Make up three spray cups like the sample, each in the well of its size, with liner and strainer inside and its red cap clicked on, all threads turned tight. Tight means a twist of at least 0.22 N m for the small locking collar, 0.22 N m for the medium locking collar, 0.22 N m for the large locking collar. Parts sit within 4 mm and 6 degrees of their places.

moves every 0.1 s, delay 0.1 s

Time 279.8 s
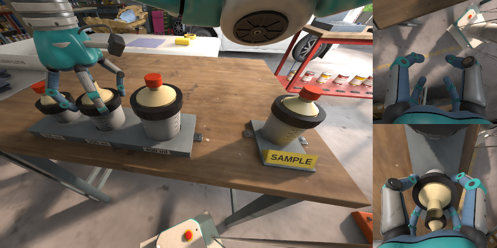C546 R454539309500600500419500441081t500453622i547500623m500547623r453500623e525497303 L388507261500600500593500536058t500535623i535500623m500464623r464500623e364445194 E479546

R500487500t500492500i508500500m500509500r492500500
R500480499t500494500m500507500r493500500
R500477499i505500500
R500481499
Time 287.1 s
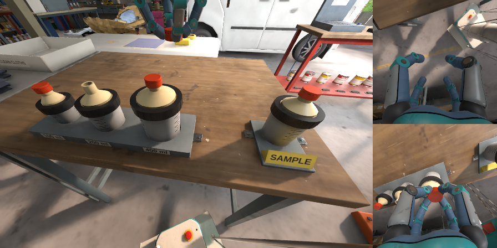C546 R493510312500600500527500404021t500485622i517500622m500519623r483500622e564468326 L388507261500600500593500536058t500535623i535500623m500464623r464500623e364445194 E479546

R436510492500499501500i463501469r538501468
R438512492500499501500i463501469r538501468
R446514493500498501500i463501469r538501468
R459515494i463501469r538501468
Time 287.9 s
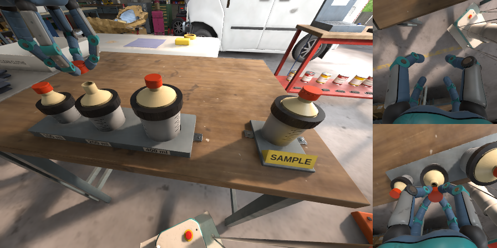C546 R454521308500600500532500405021t500485622i517500622m500519623r483500622e526470313 L388507261500600500593500536058t500535623i535500623m500464623r464500623e364445194 E479546

Ri463502469r538502468
Ri463502469m500460465r538502468
Ri463502469r538502468
Ri463502469r538502468
R500499500i463502469r538502468
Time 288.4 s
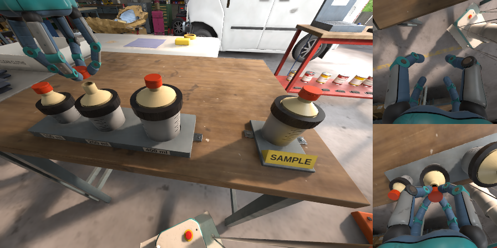C546 R454523308500600500532500405021t500485622i517500622m500519622r483500622e526471313 L388507261500600500593500536058t500535623i535500623m500464623r464500623e364445194 E479546

R500501501i463502469r538502468
R500503501i463502470r538502468
R501504501i463502470r538502468
R501504502i463502469r538502468
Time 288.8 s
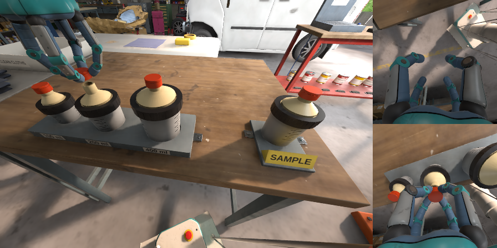C546 R453524309500600500532500405021t500485622i517500622m500519622r483500622e526472313 L388507261500600500593500536058t500535623i535500623m500464623r464500623e364445194 E479546

R501503501i463502469r538502468
R500503500i463502470r538502468
R500504499i463502470r538502468
R500504499i463502470r538502468
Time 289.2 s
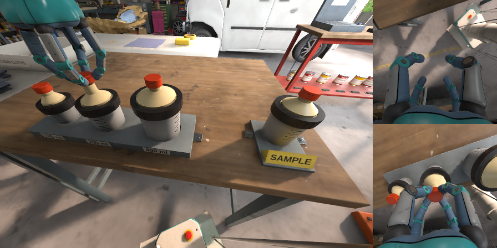C546 R454526309500600500532500405021t500485622i517500622m500519622r483500622e526473313 L388507261500600500593500536058t500535623i535500623m500464623r464500623e364445194 E479546

R500503499i463502470r538502468
R500503499i463502470r538502468
R500499499i463502469r538502468
Ri463502469r537502468
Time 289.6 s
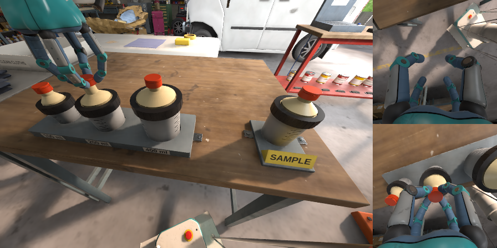C546 R453527309500600500532500405021t500484622i517500622m500519622r483500622e526473312 L388507261500600500593500536058t500535623i535500623m500464623r464500623e364445194 E479546

R500499500i463502469r538502468
Ri463502469r538502468
Ri463502469r538502468
Ri463502469r538502468
Ri463502469r538502468
R501500499i463502469r538502468
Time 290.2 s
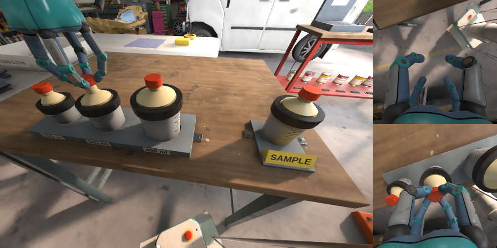C546 R454527309500600500532500405021t500484622i517500622m500519622r483500622e526473312 L388507261500600500593500536058t500535623i535500623m500464623r464500623e364445194 E479546

R501502499i463502469r538502468
Ri463502470r538502468
Ri463502470r538502468
Ri463503469r538502468
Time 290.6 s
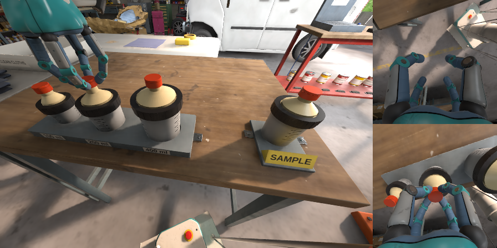C546 R454528309500600500532500405021t500484622i517500622m500519622r483500622e526474312 L388507261500600500593500536058t500535623i535500623m500464623r464500623e364445194 E479546

R500499499i463503469r538502468
Ri463503470r538502468
Ri463503470r538502468
R501500500i463503470r538502468
R501502500i463503469r538502468
R501503499i463503469r538503468
R500504499i463503469r538503468
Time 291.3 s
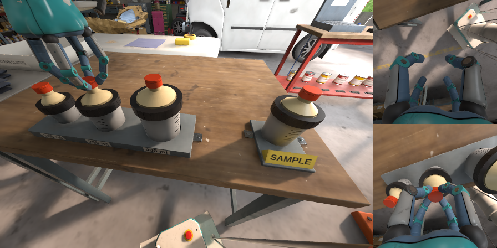C546 R454529309500600500532500405021t500484622i517500622m500519622r483500622e526474312 L388507261500600500593500536058t500535623i535500623m500464623r464500623e364445194 E479546

R500504499i463503470r538503468
R501498500i463503470r538503468
R501498500i463503470r538503468
Ri463503469r538503468
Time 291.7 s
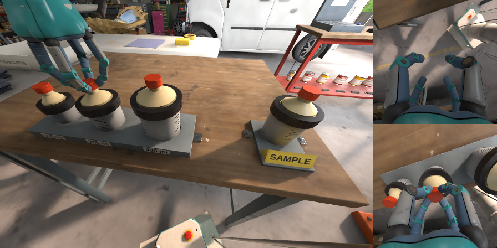C546 R454529309500600501532501405021t500485622i517500622m500519622r483500622e526474312 L388507261500600500593500536058t500535623i535500623m500464623r464500623e364445194 E479546

Ri463503469r538503468
Ri463503470m500460465r538503468
Ri463503470r538503468
R500500500i463503470r538503468
R501504500i463503470r538503468
R501508499t500527481i463503470r538503468
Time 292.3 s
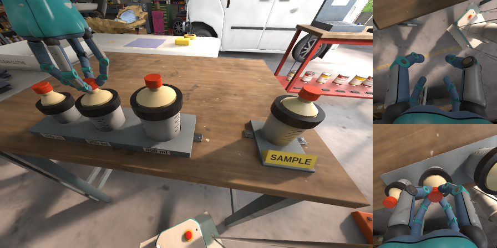C546 R453529309500600500532500405021t500485622i517500622m500519622r483500622e526474312 L388507261500600500593500536058t500535623i535500623m500464623r464500623e364445194 E479546

R501511500i463503470r538503468
R501513500i463503470r538503468
R501513501t500528479i462500468m500461468
R501511501
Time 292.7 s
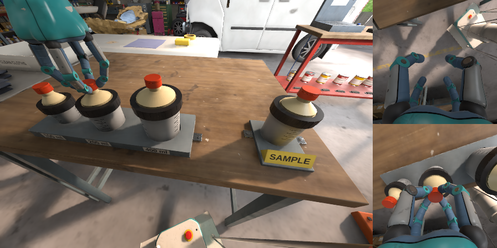C546 R453530309499600501532501405021t500485622i517500622m500519622r483500622e526475312 L388507261500600500593500536058t500535623i535500623m500464623r464500623e364445194 E479546

R501504501
R501498501
R501497501
R501498500
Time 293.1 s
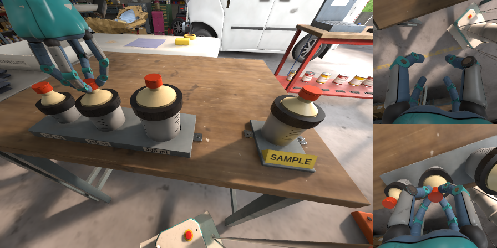C546 R454530309500600500532500405021t500485622i517500622m500519622r483500622e526474312 L388507261500600500593500536058t500535623i535500623m500464623r464500623e364445194 E479546

hold
hold
hold
R501497499t500517490i476500485m500475485r524500485
Rt500502499i497500499m500497499r503500499
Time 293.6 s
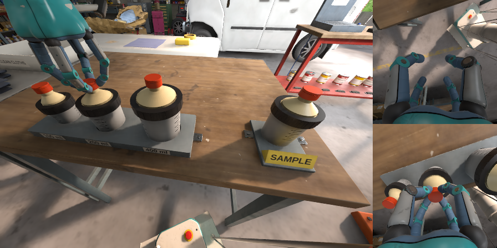C546 R454530309500600500532500405021t500485622i517500622m500519622r483500622e526474312 L388507261500600500593500536058t500535623i535500623m500464623r464500623e364445194 E479546

Rt500499500i501500500m500501500r499500500
Rt500498500i502500500m500502500r498500500
R500496500t500497500i502500500m500502500r497500500
R500493500t500492500i506500500m500506500r494500500
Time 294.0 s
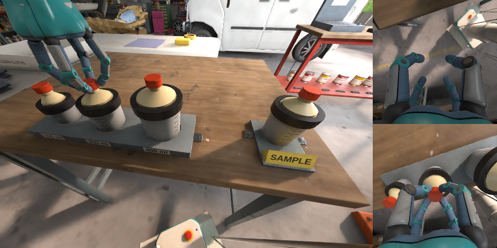C546 R454529309500600500532500405026t500482622i520500623m500522623r480500623e526474312 L388507261500600500593500536058t500535623i535500623m500464623r464500623e364445194 E479546

R502486499t500482500i516500500m500516500r484500500
R507478500t500480500i520500500m500519500r481500500
R521470503t500485500m500514500
R537467506i509500500
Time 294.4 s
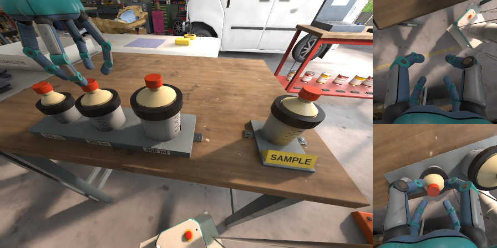C546 R456522309500600501532501405060t500463623i535500623m500537623r465500623e527471313 L388507261500600500593500536058t500535623i535500623m500464623r464500623e364445194 E479546

R549470508
R552476508
R547481507
R540485506
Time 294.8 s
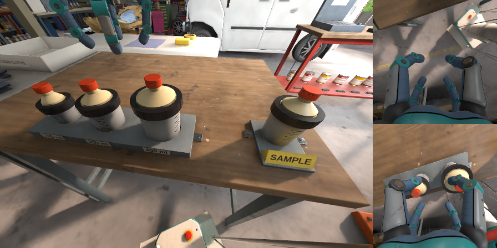C546 R476511313499600501532501405069t500459623i541500623m500541623r459500623e545466322 L388507261500600500593500536058t500535623i535500623m500464623r464500623e364445194 E479546

R530489504
R520492503
R510495501
hold
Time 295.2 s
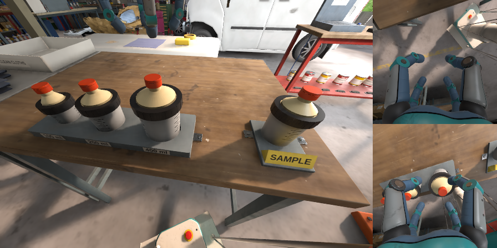C546 R487507315500600500532500405069t500459623i541500623m500541623r459500623e558464325 L388507261500600500593500536058t500535623i535500623m500464623r464500623e364445194 E479546

hold
hold
hold
hold
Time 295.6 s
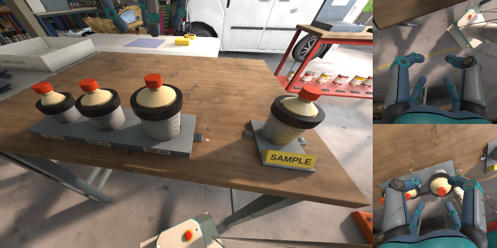C546 R488507315500600500532500405069t500459623i541500623m500541623r459500623e559464325 L388507261500600500593500536058t500535623i535500623m500464623r464500623e364445194 E479546

hold
hold
hold
hold
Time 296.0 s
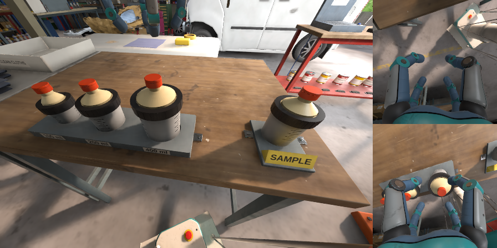C546 R488507315500600500532500405069t500459623i541500623m500541623r459500623e559464325 L388507261500600500593500536058t500535623i535500623m500464623r464500623e364445194 E479546

done
